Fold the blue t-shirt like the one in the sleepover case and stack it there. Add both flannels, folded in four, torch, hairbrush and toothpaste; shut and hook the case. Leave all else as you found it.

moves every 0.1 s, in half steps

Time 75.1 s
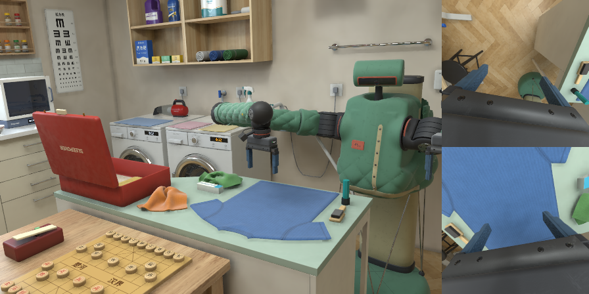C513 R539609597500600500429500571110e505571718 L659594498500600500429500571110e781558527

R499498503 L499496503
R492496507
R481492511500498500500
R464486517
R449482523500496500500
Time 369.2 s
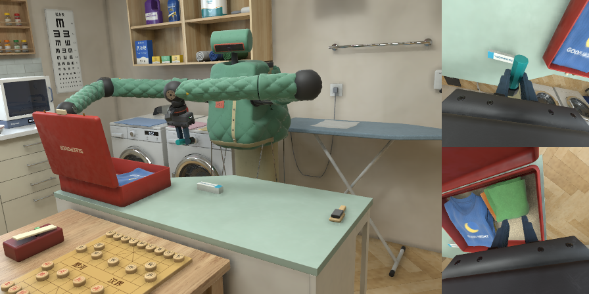C513 R338605675520597485421524556027e338536809 L464588634510599514418500557021e583531604

R507438558500498513500
R501458572496496514500
R499470581494496515500
R497478586493496515500e510506581
R498480576492496514500e512508571
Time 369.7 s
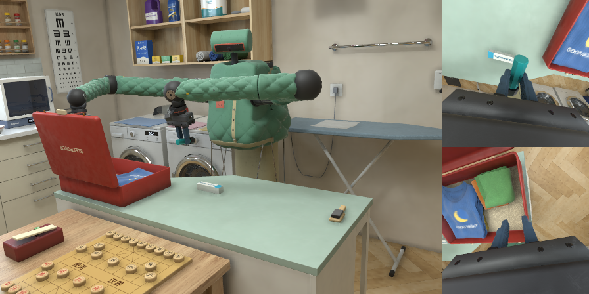C513 R338596692508598483417516554027e340535831 L464588634510599514418500557021e583531604

R501488547e507506542
R503496519499498503500
hold
R502498499
hold
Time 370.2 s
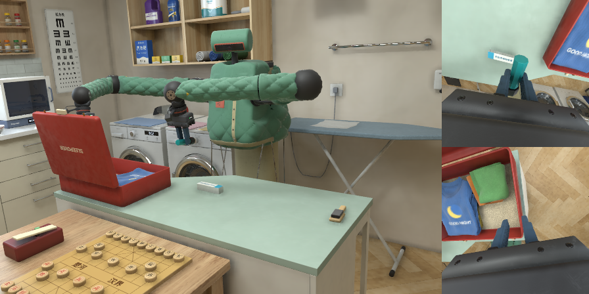C513 R338594700504598480415514551027e342536838 L464589634510599514418500557021e583531604

hold
L504494503
R504494503 L504494503
hold
hold
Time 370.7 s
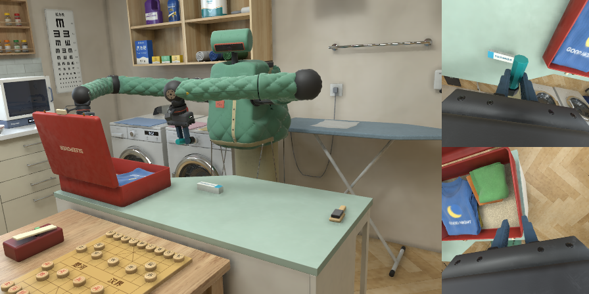C513 R338594700504598480415514551027e342536838 L464588634510599514418500557021e583531604

hold
R499490535496498505500 L494500506502500499500
R496484568491496512500 L485500510
R496484589490496515500 L476498518
R502486588490496515500 L468494520500500500500
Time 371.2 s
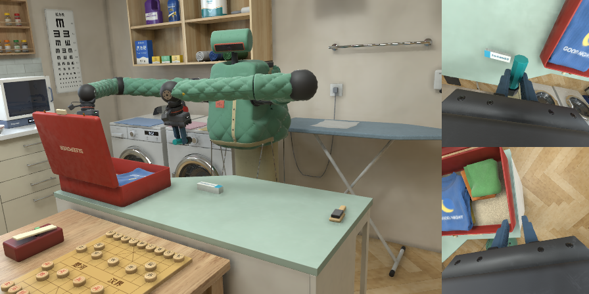C513 R336592714497597474413510549027e346540852 L460588637511598514418501557021e579531604

R507494583489496513500 L456498524e440498499
R512502580489496513500 L449500528502500499500e429498500
R515506578487496514500 L440498535e417500502
R517508582487498514500 L429498541504500498500e409500504
R518508583486496512500 L426496543
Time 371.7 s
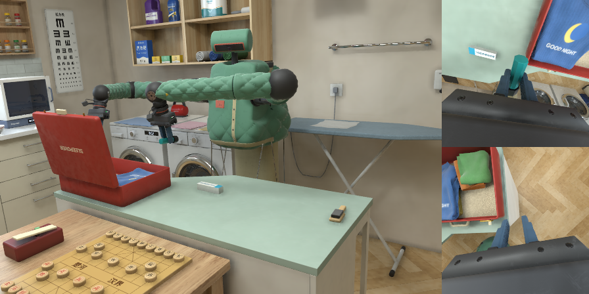C513 R339593735486592463411504545027e358550879 L443588646512598516418501557021e561529604

R517506582488496511500 L427496542503500501500
R517506573490496510500 L426496545503500501500
R516504558491498509500e550532557 L426496543e403504519
R511504542493498508500 L425498541502500499500e402504522
R507502530 L427498542504500498500e406506524
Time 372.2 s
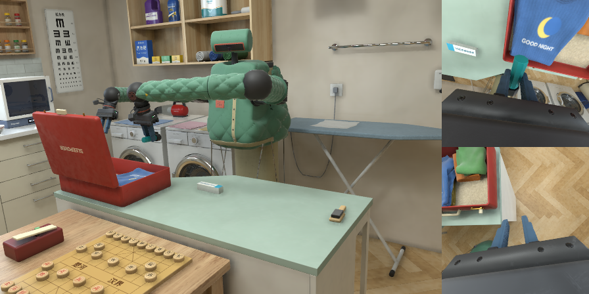C513 R342595750480587455409500542027e374559899 L425588656513597518418500557021e539529608

R505500518498500501500 L427498542e410504527
R505498504498500501500 L426500545503500501500e407508530
R504496500 L428502544503500501500e413510532
L429506546504500498500
L431508545
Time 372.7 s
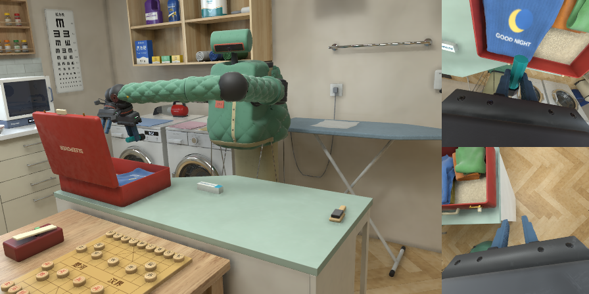C513 R343596753479586454409500542027e376560902 L403590669515596521418500558021e517530615

R503494501 L427510547502500499500
L429510546e415516544
L431512545503500501500e419514547
L431512545503500501500
L429514546502500499500
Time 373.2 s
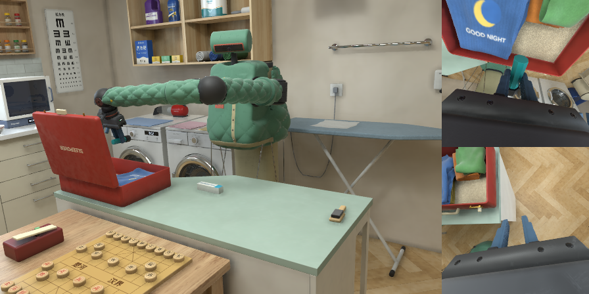C513 R342596753479586454409500542027e376561902 L385593679516596523418500558021e497533626

L431522545502500499500
L440534540
L454542532e443532545
L468546524e452532538
L477544517e462536530
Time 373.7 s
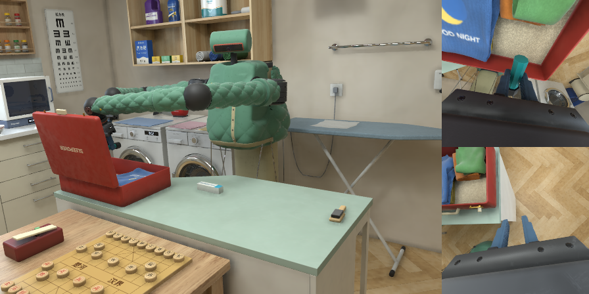C513 R342596753479586454409500542027e376561901 L370604689517596524418500558021e482540637

L488538511e468532524
Re493502492 L493530508e475526521
L495520507e477524520
L497508504e485516515
Re494498494 L501498502e489508513
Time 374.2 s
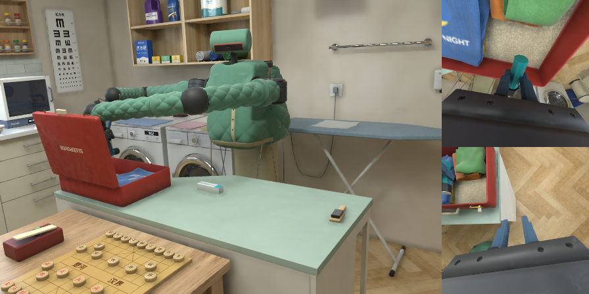C513 R342596753479587455409500542027e376561901 L367611691517596524418500558021e479544639

L504498500502500499500e488512511
Le486508512
hold
hold
L503496501
R502498499
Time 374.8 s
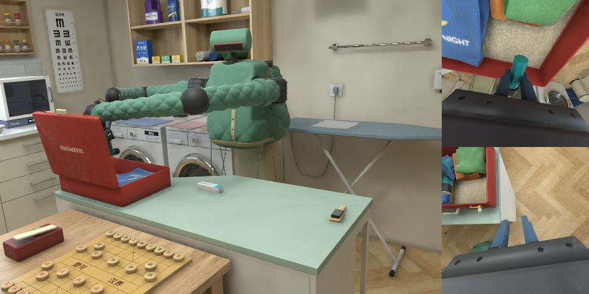C513 R343596753479586454409500542027e376561901 L367611691517595525418500558021e479545639

L504496498
R504498498
hold
hold
hold
L503504501
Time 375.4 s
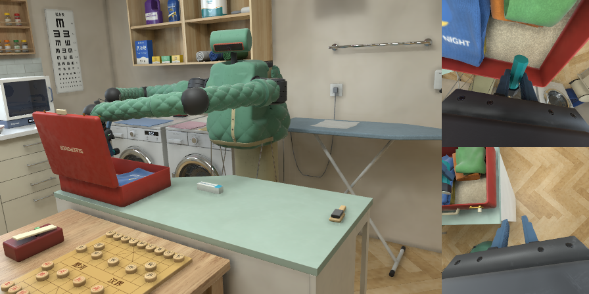C513 R342596752479586454409500542027e376560901 L367611690517595525418500558021e479545639

L503514501
L503526501
L503534501
L503544501498498501500
L503552501e489530513
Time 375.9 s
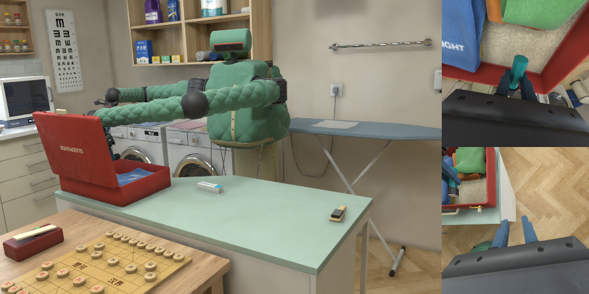C513 R342596752479586454409500542027e376560901 L367618690517595525418500558021e479550639

Re493498492 L503556501
L503552501
L504550503
L501536502
L503528501e484522516
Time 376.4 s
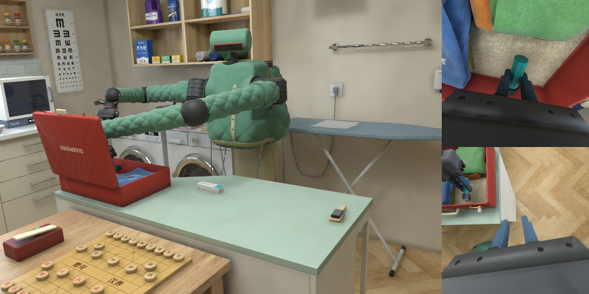C513 R342596752479586454409500542027e376561901 L367633691517596524418500557021e478557640

Re494494494 L503518501e487514514
L503506501499500503500
hold
hold
hold
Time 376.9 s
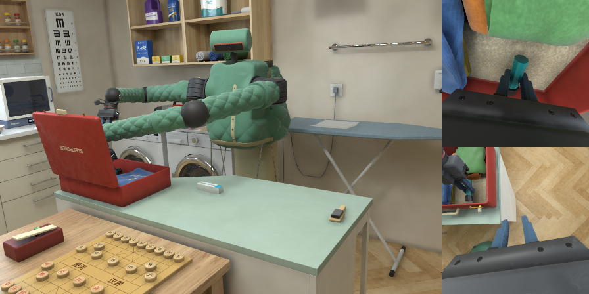C513 R342596752479586454409500542027e376560901 L367636691516596524418500557021e478558640

hold
L503498501
L503500501
L503502501
L503502501
L503504501
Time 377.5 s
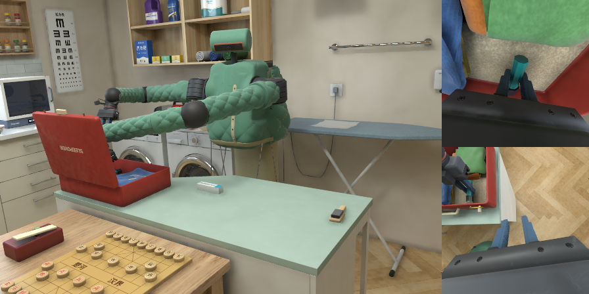C513 R342596752479586454409500542027e376560901 L367637691516596524418500557021e478558641

L503504501
L503504501
L503502501501500497500
L503502501
L503504501
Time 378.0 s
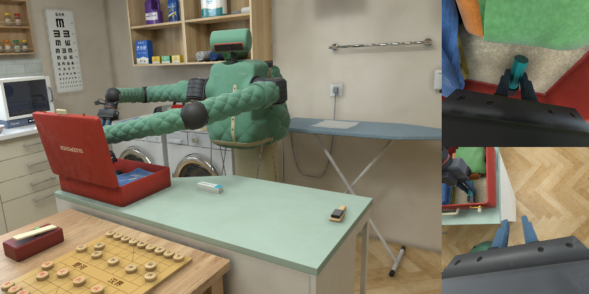C513 R342596752479586454409500542027e376560901 L367639691517595524418501557021e477560641

L504504500
L504502500
L503500501
L503500501
hold
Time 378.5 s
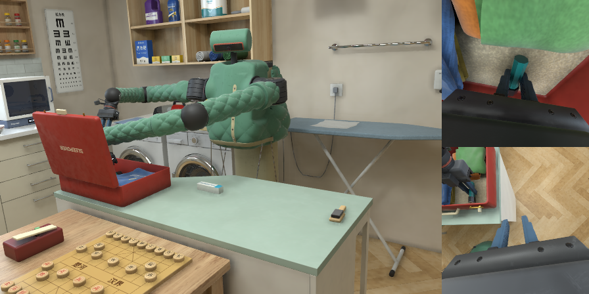C513 R342596752479586454409500542027e376560901 L367640691517595524418501557021e477561641

hold
hold
hold
L503498501
hold
L503496501
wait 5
L503496501500500500515
hold
hold
hold
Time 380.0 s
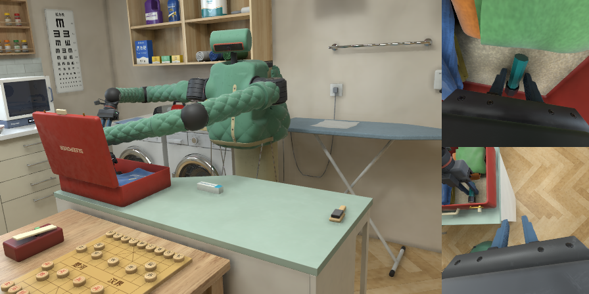C513 R342596752479586454409500542027e376560901 L367640691517595524418501557036e477561641

hold
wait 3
L502486499
L502474499501502502500
L501458497
L501448497
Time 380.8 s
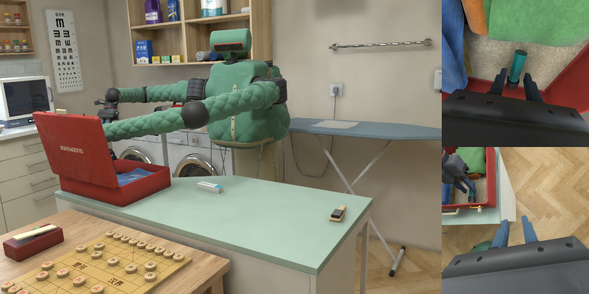C513 R342596752479586454409500542027e376560901 L367634690517595524418500558036e478559641

L500432496498500501500
L505420493e496464502
L511404487e502450495
L519406485498500501500e510450492
Re493498492 L515434490
